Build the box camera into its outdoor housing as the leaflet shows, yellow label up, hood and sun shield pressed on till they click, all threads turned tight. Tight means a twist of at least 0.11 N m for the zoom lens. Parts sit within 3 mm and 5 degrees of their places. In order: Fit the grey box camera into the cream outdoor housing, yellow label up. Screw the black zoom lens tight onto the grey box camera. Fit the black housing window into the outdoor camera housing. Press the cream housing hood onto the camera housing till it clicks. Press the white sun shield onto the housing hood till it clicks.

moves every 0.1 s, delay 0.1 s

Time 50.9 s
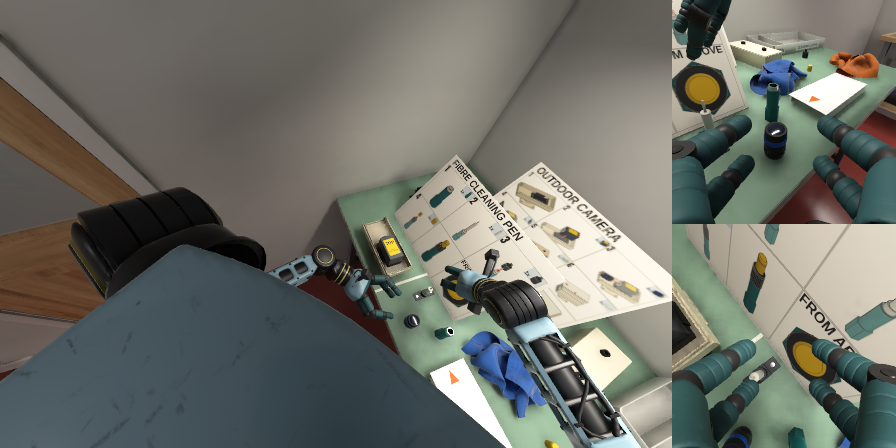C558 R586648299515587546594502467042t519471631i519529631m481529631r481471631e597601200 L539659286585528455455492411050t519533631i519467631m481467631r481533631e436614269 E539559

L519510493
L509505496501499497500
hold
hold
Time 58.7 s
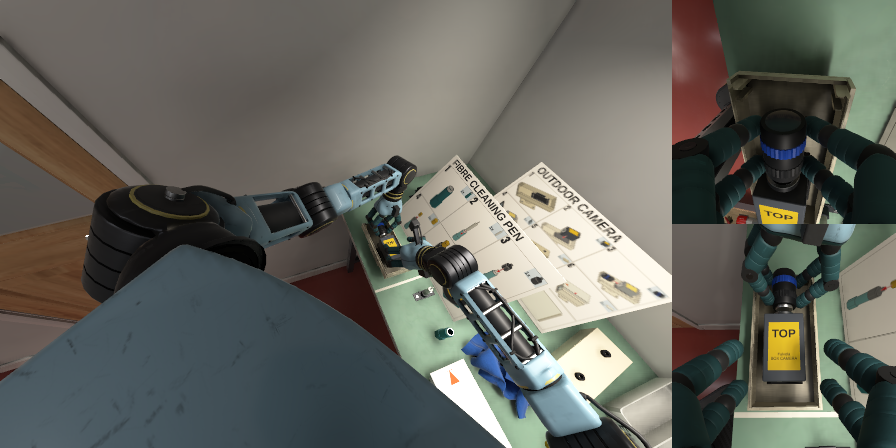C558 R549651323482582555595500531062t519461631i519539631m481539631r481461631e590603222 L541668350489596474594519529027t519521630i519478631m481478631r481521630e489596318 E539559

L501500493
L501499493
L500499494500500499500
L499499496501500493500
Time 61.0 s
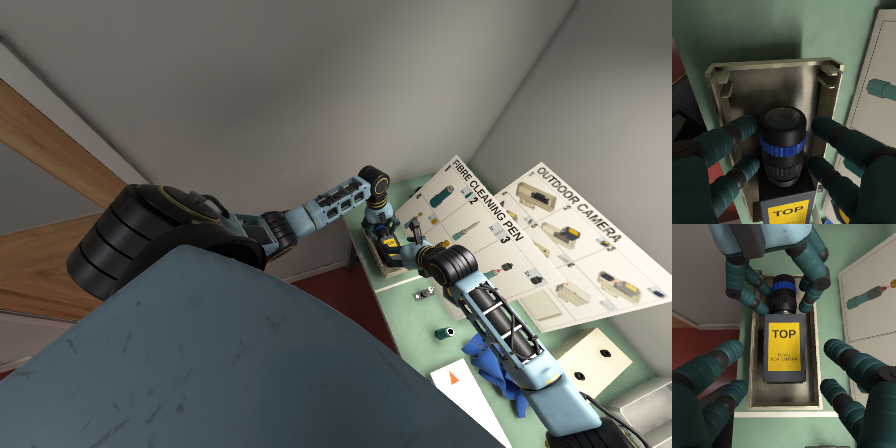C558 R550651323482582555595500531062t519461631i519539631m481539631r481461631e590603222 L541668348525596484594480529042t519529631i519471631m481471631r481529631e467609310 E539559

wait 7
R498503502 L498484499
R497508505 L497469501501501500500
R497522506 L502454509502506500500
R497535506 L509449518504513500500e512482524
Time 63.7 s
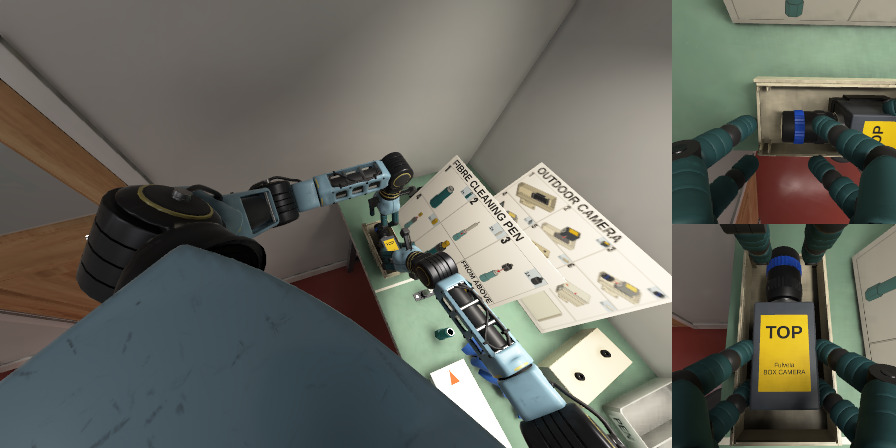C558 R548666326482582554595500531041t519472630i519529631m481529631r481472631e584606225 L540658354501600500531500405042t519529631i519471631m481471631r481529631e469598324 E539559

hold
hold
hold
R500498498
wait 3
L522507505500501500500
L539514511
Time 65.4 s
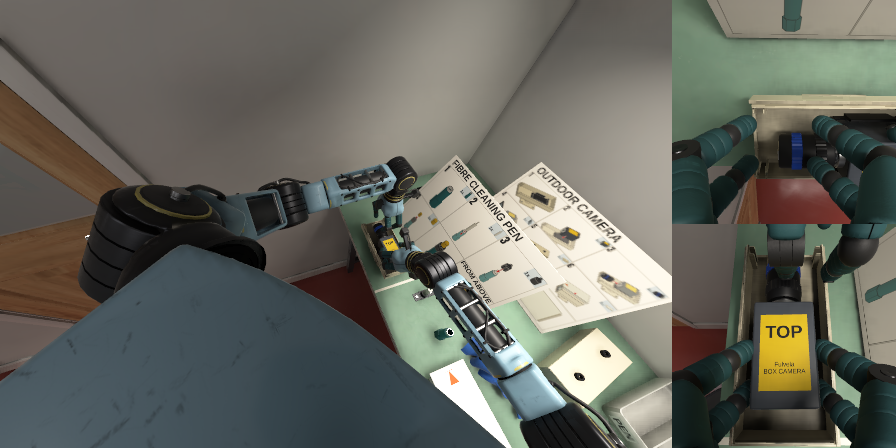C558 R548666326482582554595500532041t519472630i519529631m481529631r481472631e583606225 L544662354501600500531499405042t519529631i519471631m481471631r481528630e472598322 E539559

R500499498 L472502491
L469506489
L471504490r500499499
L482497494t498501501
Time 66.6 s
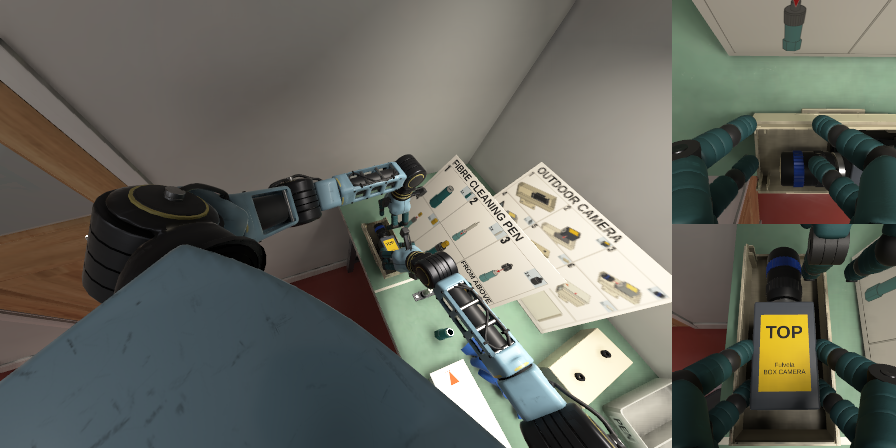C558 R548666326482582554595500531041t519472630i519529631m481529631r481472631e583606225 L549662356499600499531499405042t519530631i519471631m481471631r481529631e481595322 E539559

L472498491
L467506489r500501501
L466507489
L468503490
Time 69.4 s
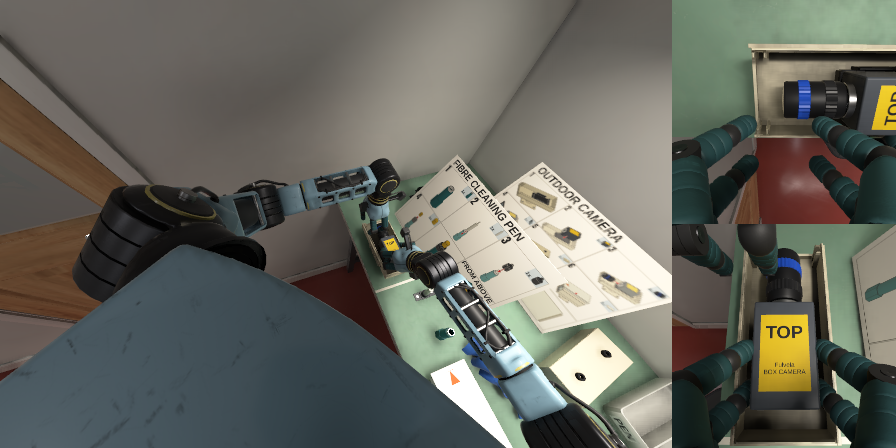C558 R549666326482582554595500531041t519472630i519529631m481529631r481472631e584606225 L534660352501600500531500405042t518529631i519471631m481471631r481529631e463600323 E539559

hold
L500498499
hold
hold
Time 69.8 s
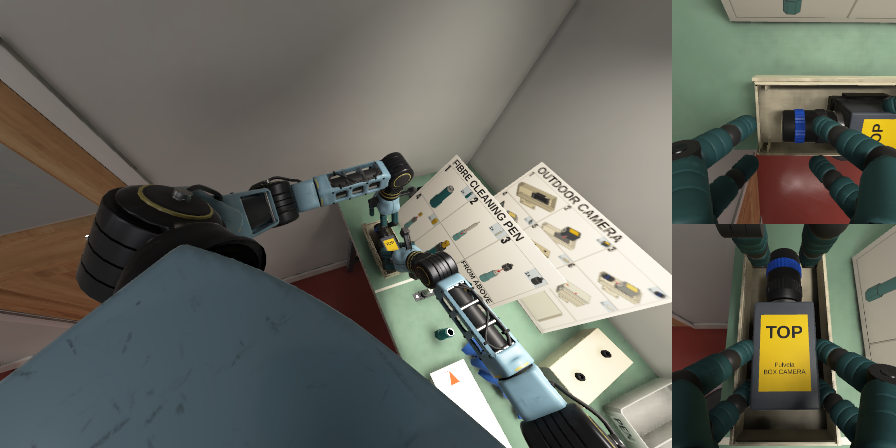C558 R548666326482582554595500531041t519472630i519529631m481529631r481472631e583606225 L539657353500600500531500405042t518529631i519471631m481471631r481529631e468598324 E539559

L522507506
L540514511
L535519509
L514518502
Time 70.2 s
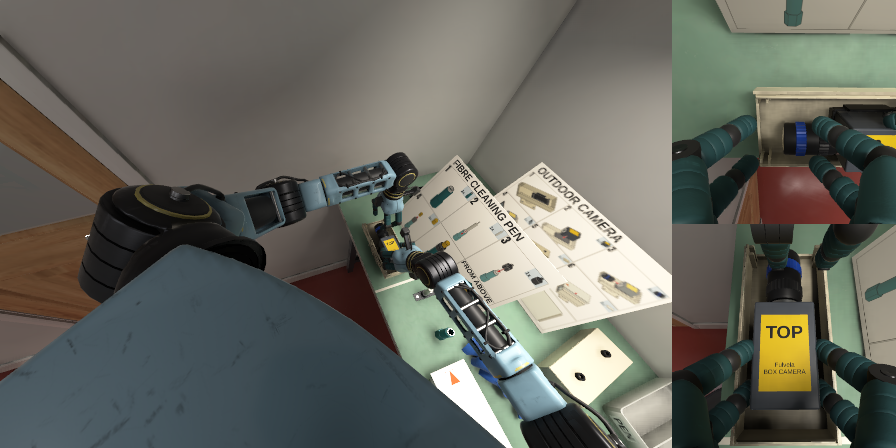C558 R549666326482582554595500531041t519472630i519529631m481529631r481472631e584606225 L545660355500600500531500405042t518529631i519471631m481471631r481529631e476597323 E539559

L491508496
L478498492
L472498490
L467506489e468508501
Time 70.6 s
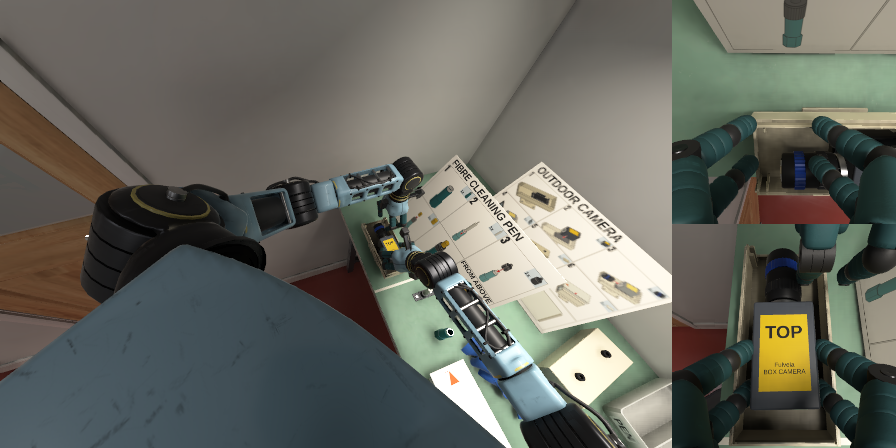C558 R548666326482582554595500532041t519472630i519529631m481529631r481472631e583606225 L547663356501600500531500405042t518529631i519471631m481471631r481529631e477597322 E539559

L466507488
L469503490
L472502491
L469507489
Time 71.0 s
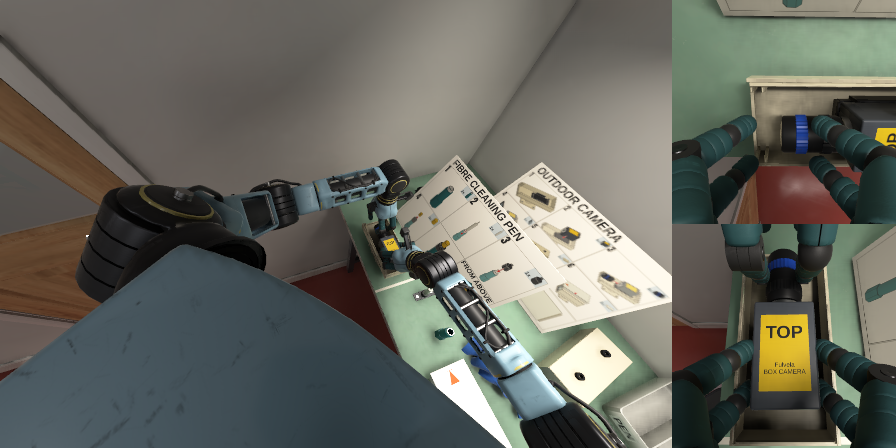C558 R548666326482582554595500532041t519472630i519529631m481529631r481472631e584606225 L538663353501600500531499405042t519529631i519471631m481471631r481529631e467599323 E539559

L471504490
L482497494
L512487503
L539481511
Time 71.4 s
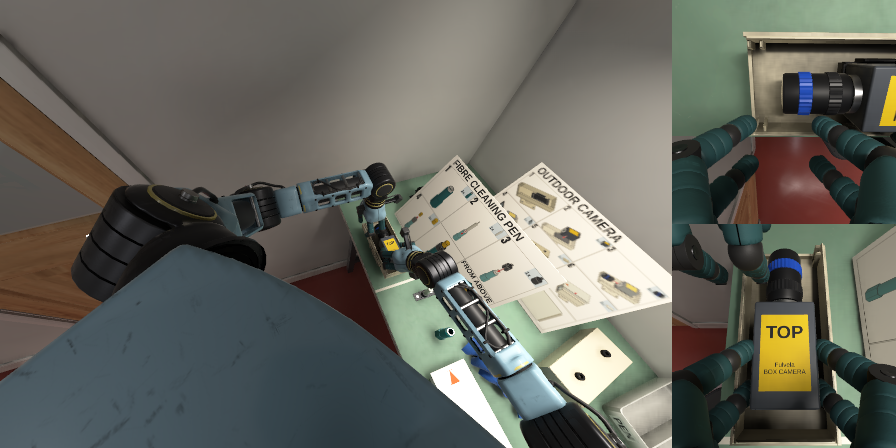C558 R549666326482582554595500531041t519472630i519529631m481529631r481472631e584606225 L530663350501600500531499405042t518529631i519471631m481471631r481530631e459601322 E539559

L558491516
L561505518
L540515511
L514517502
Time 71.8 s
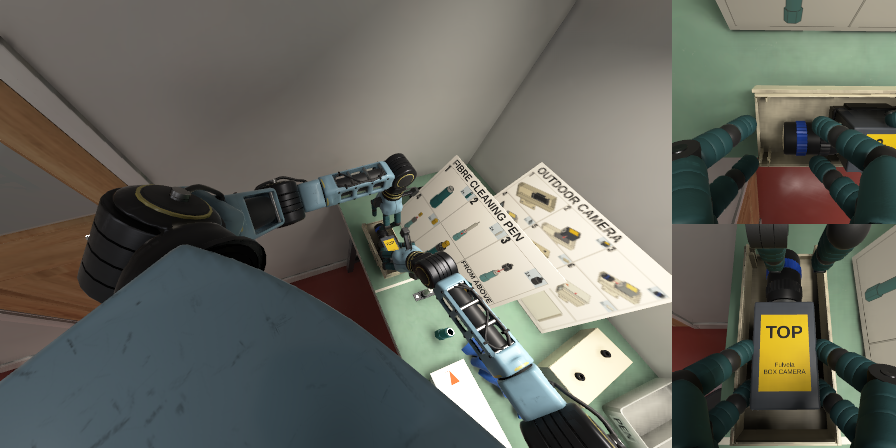C558 R548666326482582554595500531041t519472630i519529631m481529631r481472631e583606225 L545660355500600499531499405042t518529631i519471631m481471631r481530631e475597323 E539559

L491507495
L478498492
L473498491
L467506489
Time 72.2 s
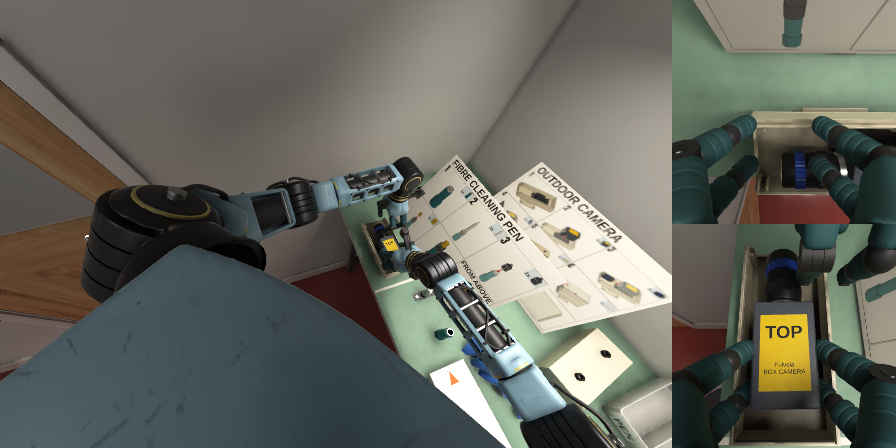C558 R548666326482582554595500532041t519472630i519529631m481529631r481472631e583606225 L548663356500600500531500405042t518529631i519471631m481471631r481529631e478597322 E539559

L466507488e467508501
Rt500525492i500460481 L468503489
L472503490
L469507489
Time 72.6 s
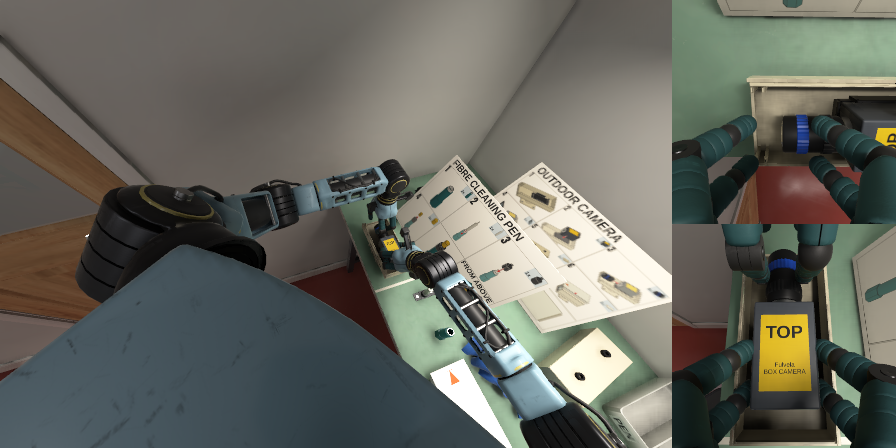C558 R548666326482582554595500532041t519472630i519529631m481529631r481472631e584606225 L539663353501600500531499405042t519529631i519471631m481471631r481529631e468600323 E539559

L471504490
L482497494
L511487503
L539481511
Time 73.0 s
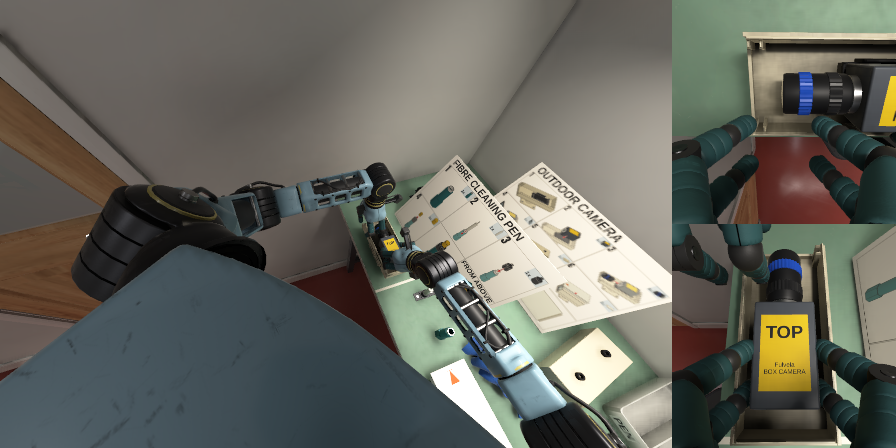C558 R549666326482582554595500531041t519472630i519529631m481529631r481472631e584606225 L530663350501600500531499405042t518529631i519471631m481471631r481530631e459600322 E539559

L558491517
L561505518
L541515511
L514517502
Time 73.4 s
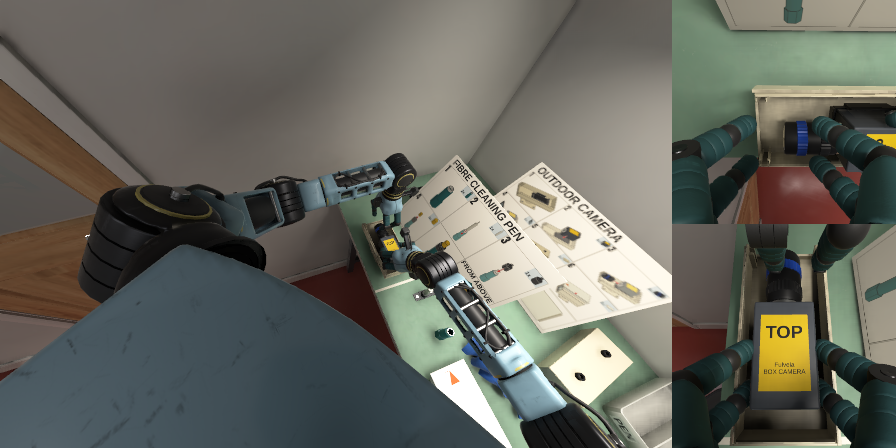C558 R548666326482582554595500531041t519472630i519529631m481529631r481472631e583606225 L545660355500600499531499405042t518529631i519471631m481471631r481530631e475597323 E539559

L491507495
L478498492
L472498491
L467506489
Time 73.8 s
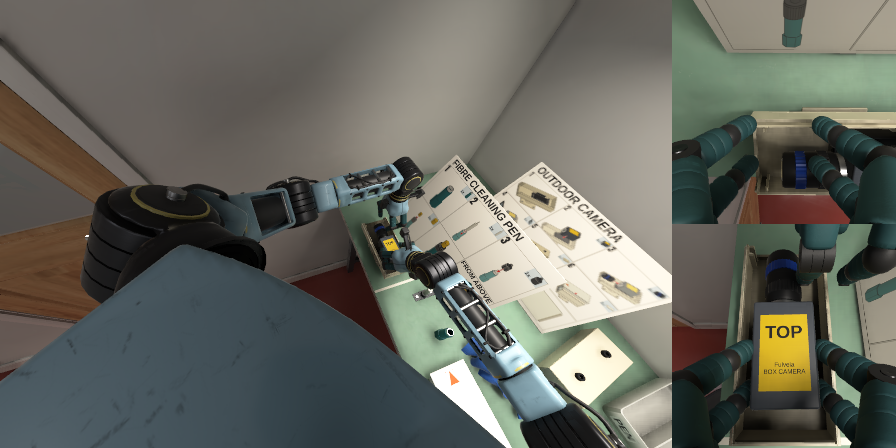C558 R548666326482582554595500532041t519472631i519529631m481529631r481472631e583606225 L547663355501600500531500405042t518529631i519471631m481471631r481529631e478597322 E539559

L466507488
L468503489e468505501
L472503491
L469506489
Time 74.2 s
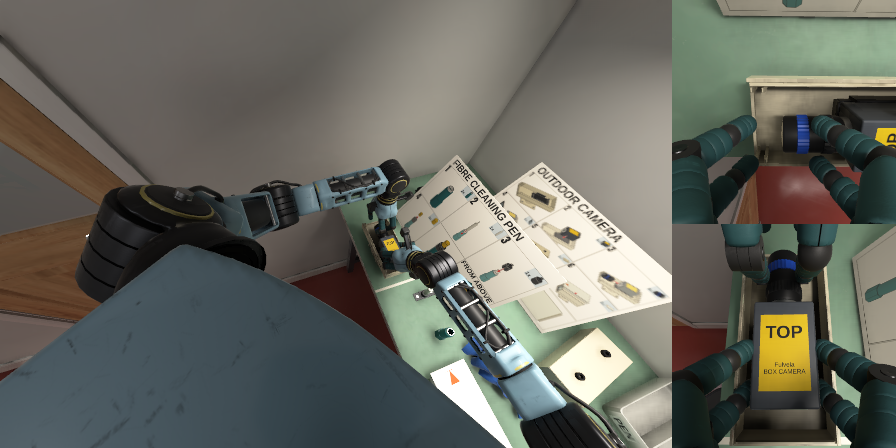C558 R548666326482582554595500532041t519472631i519529631m481529631r481472631e584606225 L538663353501600500531499405042t520529631i519471631m481471631r481530631e467600322 E539559

L470503489t499501500
L477497492t497501501
L506489502t498502501
L534481510
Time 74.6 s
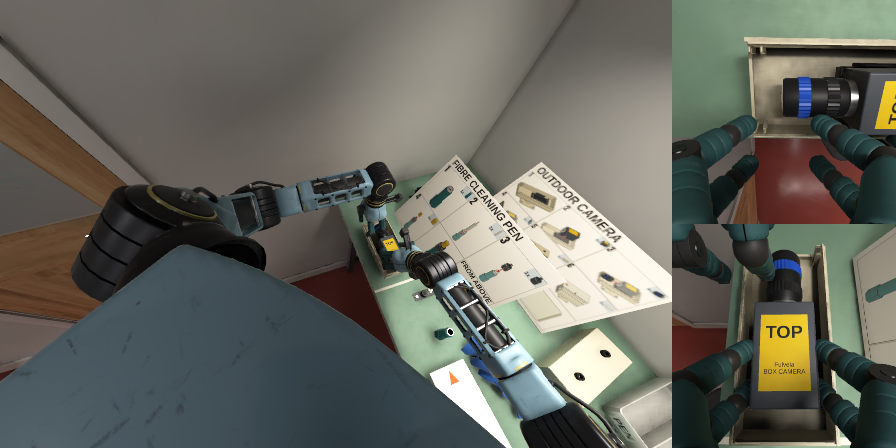C558 R548666326482582554595500532041t519472631i519529631m481529631r481472631e584606225 L530663350502600500531499405042t519529631i519471631m481471631r481530631e458600322 E539559

L537484509
L523491505
hold
hold
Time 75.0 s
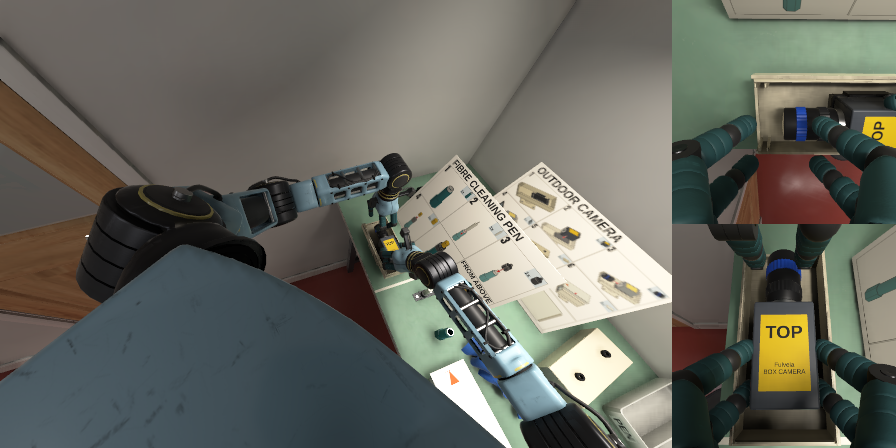C558 R548666326482582554595500531041t519472631i519529631m481529631r481472631e583606225 L539658353500600500531500405042t518529631i519471631m481471631r481530631e468598324 E539559

hold
hold
L501500497501490501500
L502500496502478503500
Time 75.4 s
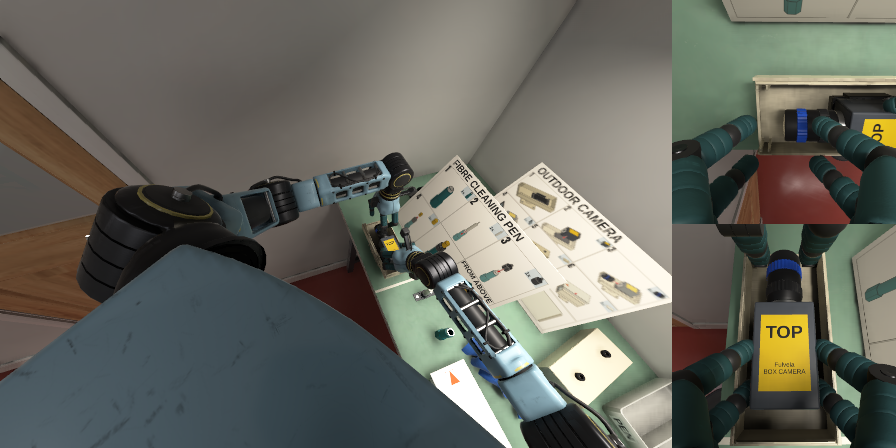C558 R548666326482582554595500531041t519472631i519529631m481529631r481472631e584606225 L540658353500600500531500405042t518529631i519471631m481471631r481530631e469598324 E539559

L503500494502464504500
L504500492503455505500
L505500492503449506500
L505501491504446507500e522502490
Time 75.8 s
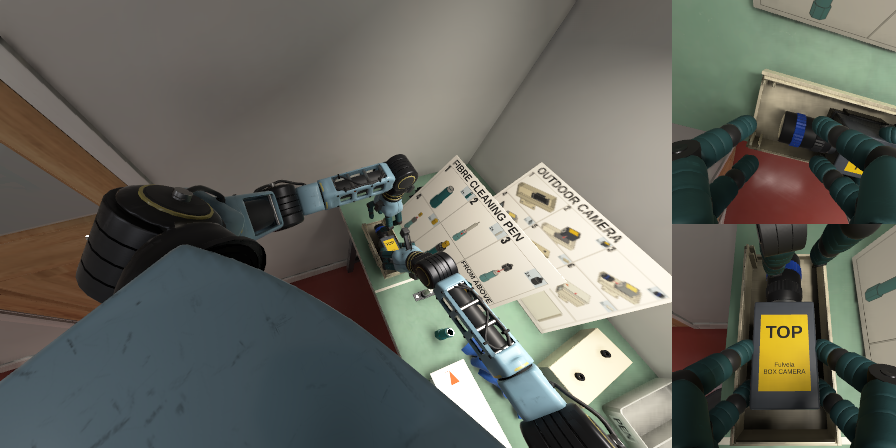C558 R548666326482582554595500531041t519472631i519529631m481529631r481472631e583606225 L540658353497600501554502416042t518529631i519471631m481471631r481530631e472600322 E539559

L505500492504446507500
L504500492504446507500
L504500492504446506500
L504502492504447506500
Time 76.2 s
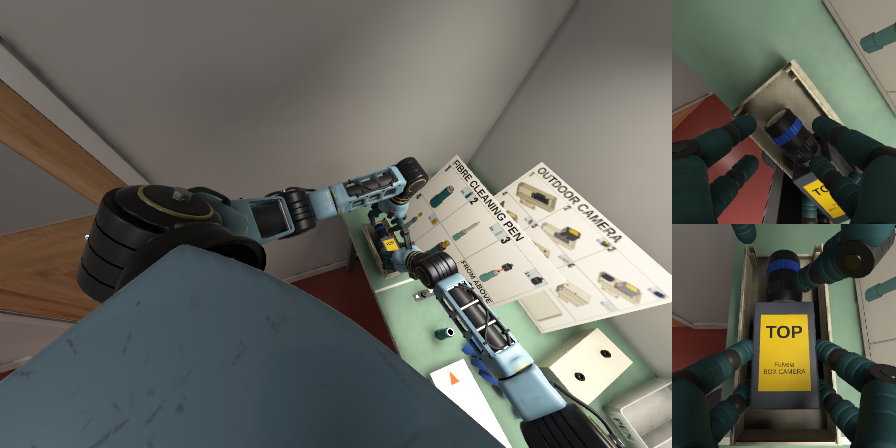C558 R548666326482582554595500531041t519472631i519529631m481529631r481472631e583606225 L542658350488599500595512470042t518529631i519471631m481471631r481530631e479600318 E539559

L501509493503456505500
L499517494502467504500
L497522495501480503500
L496522496t500495500i500505500m500505500r500495500
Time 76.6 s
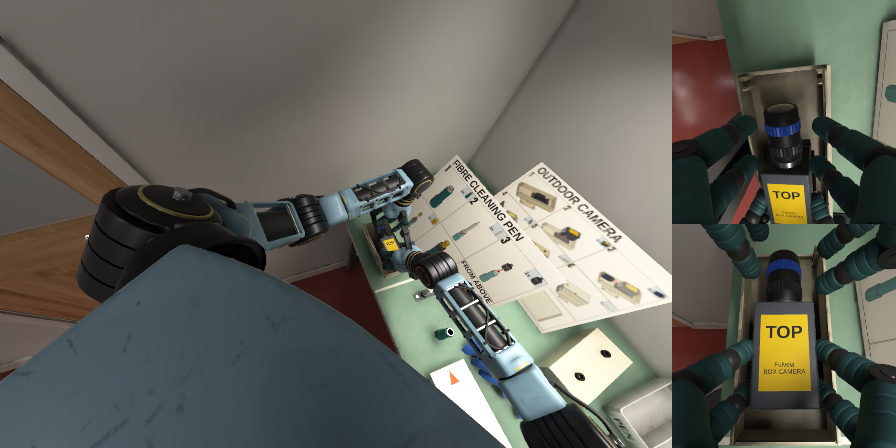C558 R548666326482582554595500531041t519472631i519529631m481529631r481472631e583606225 L543661348483598495596518522042t518529631i519471631m481471631r481530631e484601314 E539559

L496515497
Lt500495500i500505500m500505500r500495500
Lt500495500i500505500m500505500r500495500
Lt500495500i500505500m500505500r500495500
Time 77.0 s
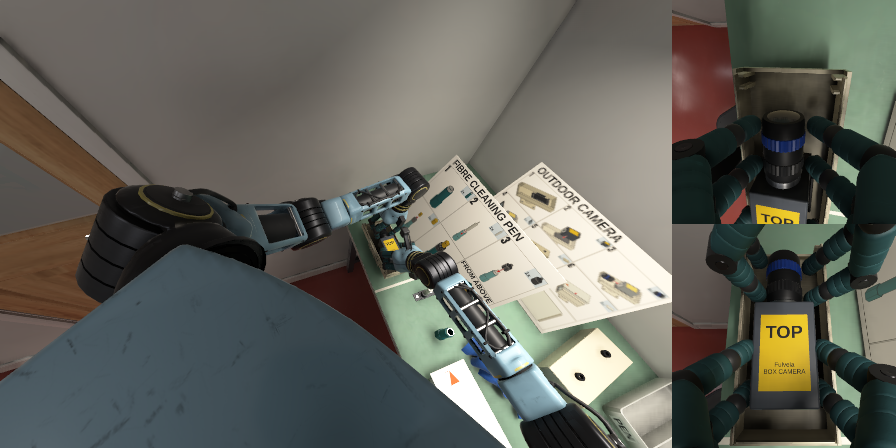C558 R548666326482582554595500531041t519472631i519529631m481529631r481472631e583606225 L542667347482598493593519530034t518525631i519475631m481475631r481525631e486601313 E539559

Lt500498500i500501500m500502500r500495500
Lt500496499i500506499m500506499r500494499
Lt500488496i500519494m500518494r500482494
Lt500480492i500530487m500530487r500472487
Lt500479491i500533484m500532484r500469485
hold
Lm500531485
hold
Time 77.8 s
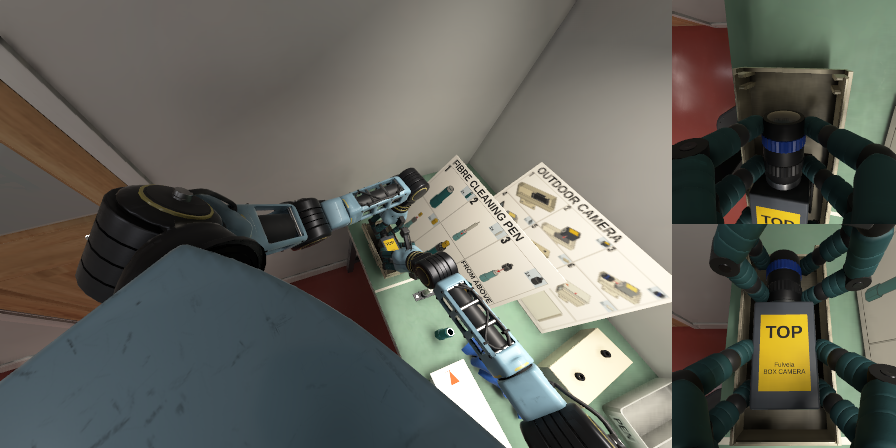C558 R548666326482582554595500531041t519472631i519529631m481529631r481472631e583606225 L542667347481598494593520530027t518521630i519478631m481478631r481521631e486601313 E539559

hold
L499499499502500497500
L499499498502500494500
L499499498503500492500
L498499498503500491500
L498499498503500490500
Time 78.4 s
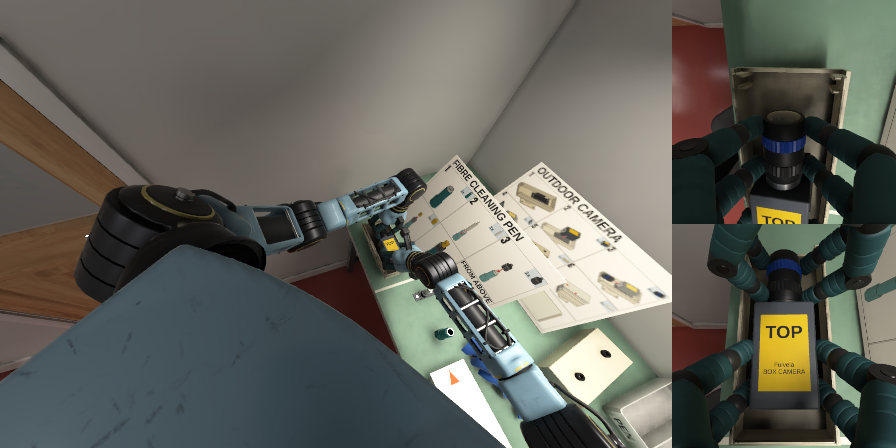C558 R548666326482582555595500531041t519472631i519529631m481529631r481472631e583606225 L542667347485599495594516530027t518521630i519478631m481478631r481521631e483603312 E539559

L498500498503500490500e484511492
L499500498503500492500i500530486r500469485
L499500499502500494500m500529486r500468484
L500499499502500495500
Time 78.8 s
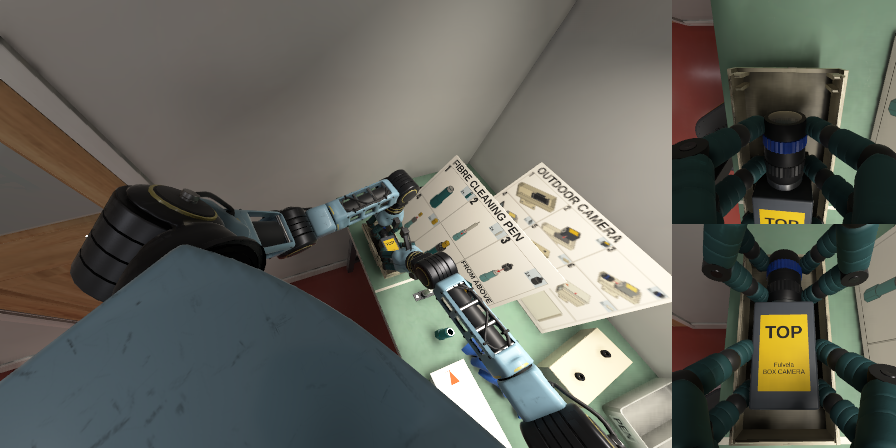C558 R548666326483582555595499531041t519472631i519529631m481529631r481472631e583606225 L541667347494600498595506531027t518522631i519479630m481479630r481522631e477607310 E539559

L500499499i500529487m500528487e495505494
L500499499502500495500
R500499499500500500500 L500499499500500501500e502498502
hold
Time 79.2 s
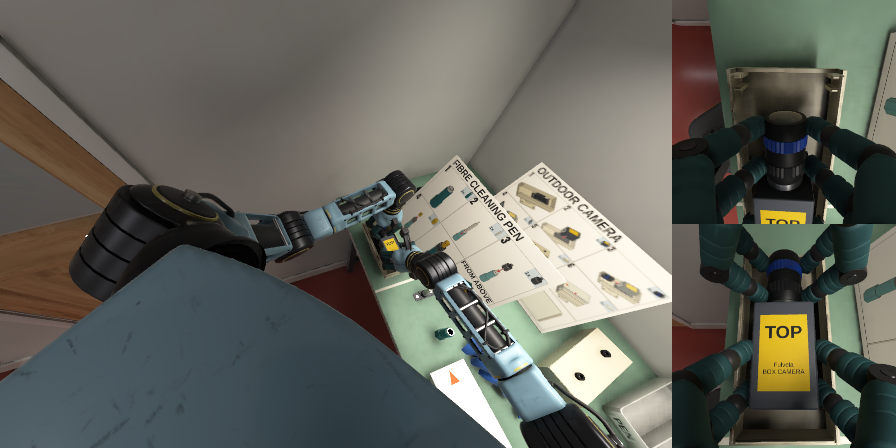C558 R548666326483582555595499531041t519471631i519529631m481529631r481472631e584606225 L541667347498600499595502531027t518523631i519480630m481480630r481523631e476608309 E539559

hold
L500499499500500499500
hold
Rt500516496i500475492m500474492r500525492 Lt500486496i500518494m500517494r500479492
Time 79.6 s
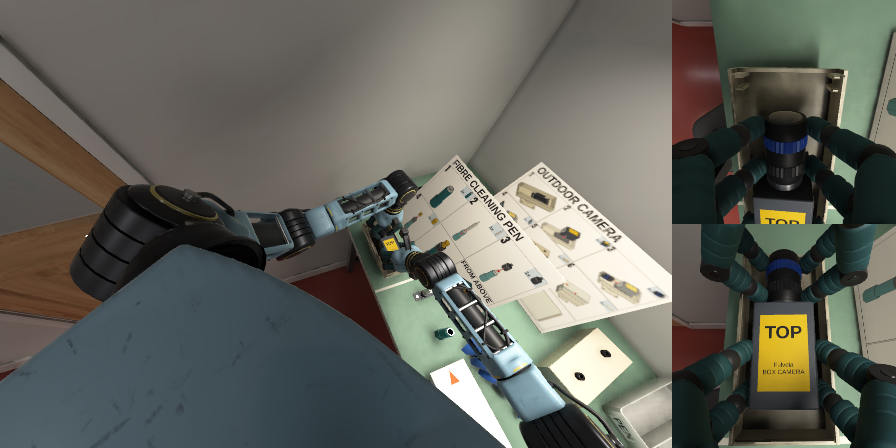C558 R548666326484582555595498531041t519471631i519529631m481529631r481472631e583606225 L541667347496600499595504531027t518523631i519480630m481480630r481523631e477607310 E539559

R500499499500500500500t500503499i500496499m500495499r500504499 Lt500498499i500503499m500503499r500496499
R500499499501500499500t500498500i500502500m500502500r500498500 Lt500502500i500498500m500498500r500502500
Rt500497500i500504500m500504500r500497500 Lt500504500i500496500m500496500r500504500
Rt500496500i500504500m500505500r500496500 Lt500505499i500494500m500495500r500506499
Ri500503500r500497500 Lt500505500i500494501m500494501
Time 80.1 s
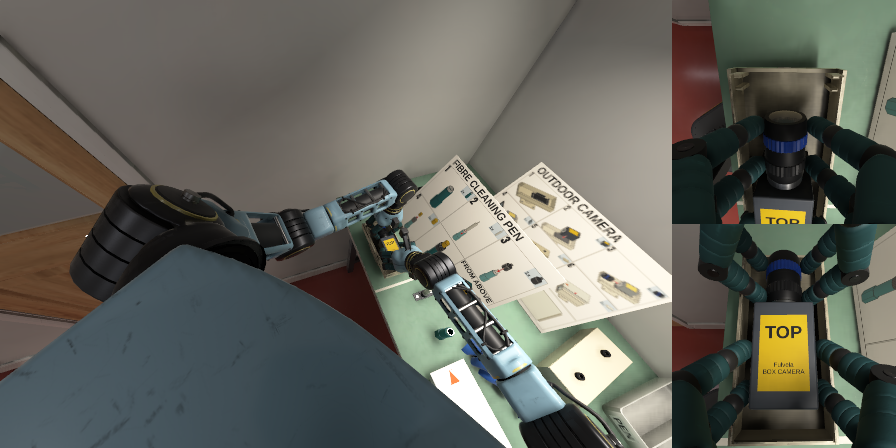C558 R549666326484582556595497531047t519469631i519532631m481531631r481469631e583606225 L541667348497600499595503531032t518525631i519477630m481477630r481525632e477607310 E539559

R499500499m500502500 L499500499t500502500r500503500
Rm500501500 Lr500501500
R499499499r500499500 L499499499
R500489496t500499500i500501500 L499489499e503501496
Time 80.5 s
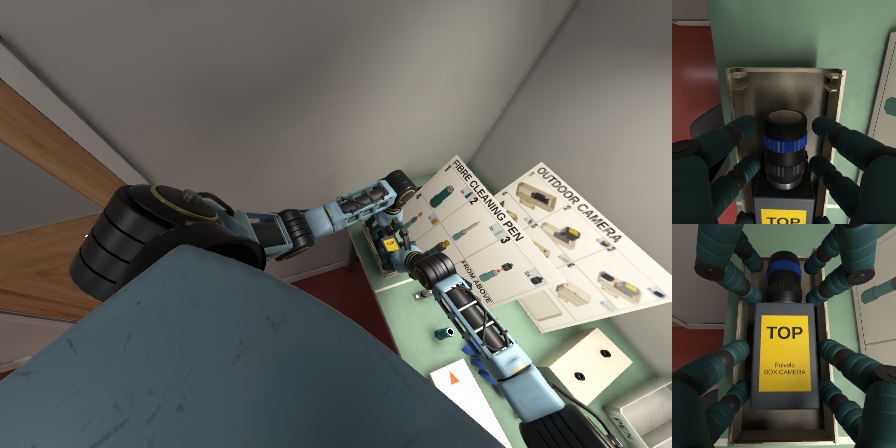C558 R548666326484582556595497531052t519466631i519534631m481534631r481466631e583606225 L541667348497600499595503531041t518529631i519472631m481472631r481530631e476607310 E539559

R501476492 L499475499e503501495
R504463483r500499500 L495460500501503498500
R506457473501502501500m500501500 L489452503502507495500
R508465459502508502500 L477461508506515491500r500499500
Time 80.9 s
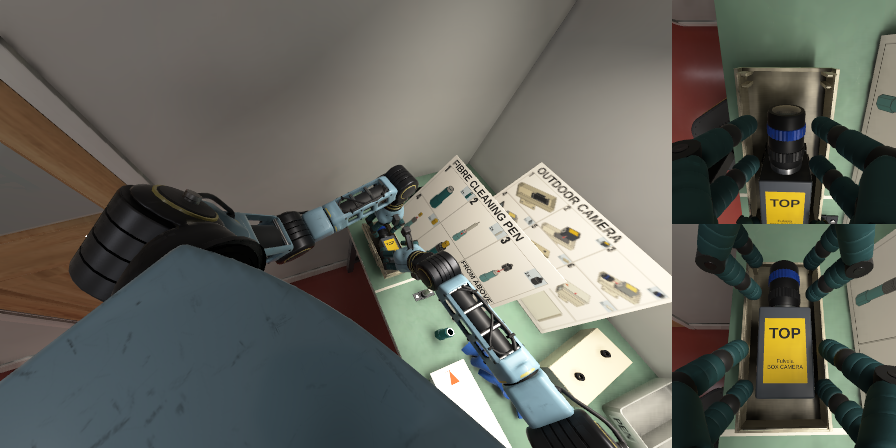C558 R549660324484581556595497531053t519465631i519535631m481534631r481466631e586605223 L541661347498600499595502530041t518529631i519471631m481471631r481530631e476608309 E539559

R510479447501515503500 L464478514510524487500
R510492446497520502500 L455492517515530487500
R508498453493523500500e498505468 L450499519520532489500
R505499466491520499500 L451500519524531493500
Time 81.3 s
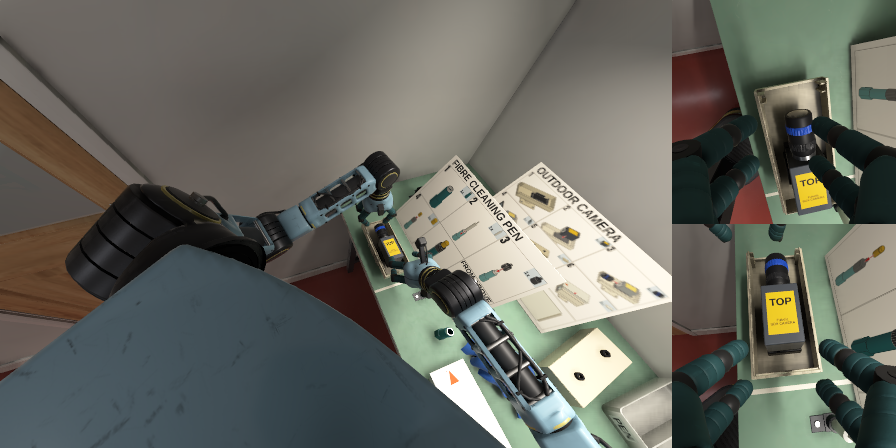C558 R552651310490581558598499519054t519465631i519535631m481535631r481465631e590606208 L532651352511599508599488508041t518529631i519471631m481471631r481529631e460610309 E539559

R504500477492516499500 L453501518526530497500
R503500486494511499500 L459501516526527500500e437481496
L465501513524524503500
L473500509520518504500
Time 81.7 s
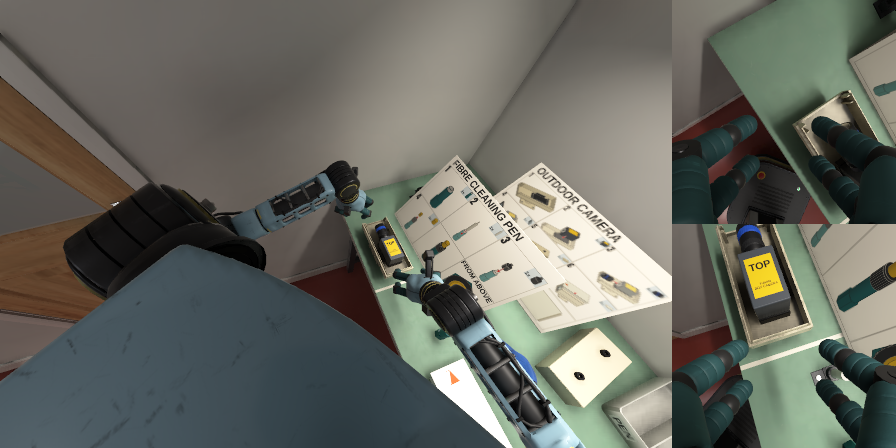C558 R555651301501585552600499499054t519465631i519535631m481535631r481465631e589607204 L517652359524593529594485470041t518529631i519471631m481471631r481529631e437607306 E539559

L480500506515513504500
L488499503510508503500
hold
hold
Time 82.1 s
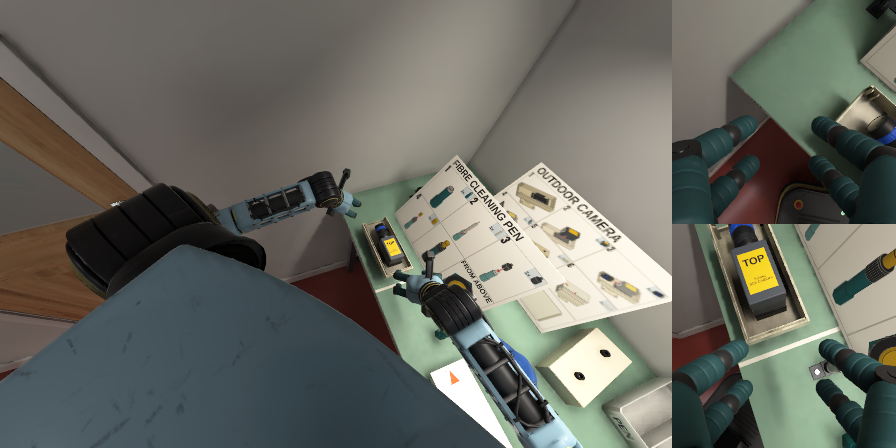C558 R555651300503586551600499497054t519465631i519535631m481535631r481465631e589608204 L509652362526587542588497452041t518529631i519471631m481471631r481529631e426602306 E539559

hold
L500500499
hold
B501501497
B507504486
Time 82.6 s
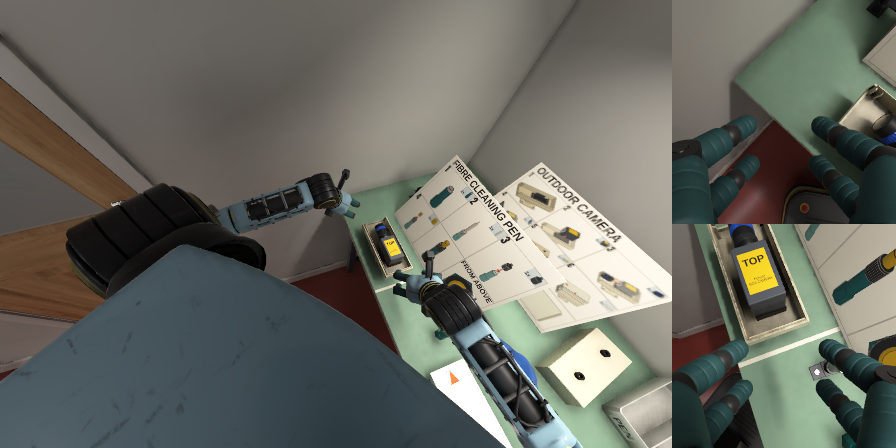C558 R555651300503586551600499497054t519465631i519535631m481535631r481465631e589608204 L509652363526586544587499451041t518529631i519471631m481471631r481529631e425601306 E539559

R500500499 B516508469
B525512452
B531515440
B534516435
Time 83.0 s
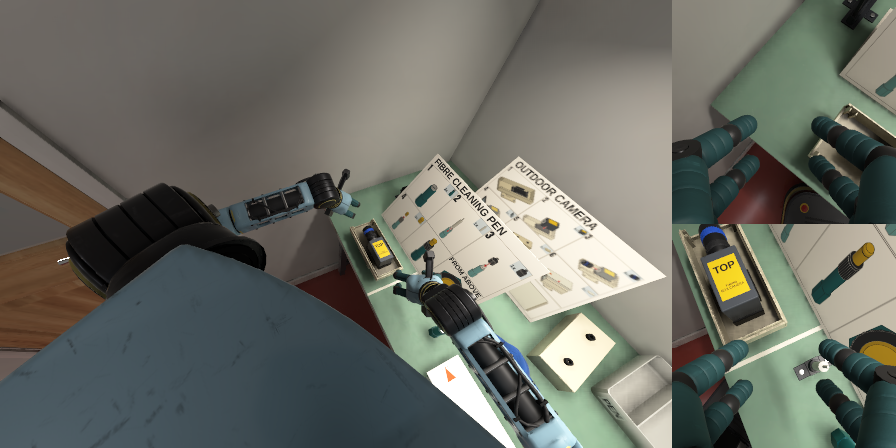C558 R555651301503586551600499497054t519465631i519535631m481535631r481465631e590608206 L509651363526586544587498451041t518529631i519471631m481471631r481529631e424602304 E539559

B533515436
B529514443
B522511455
B514507473
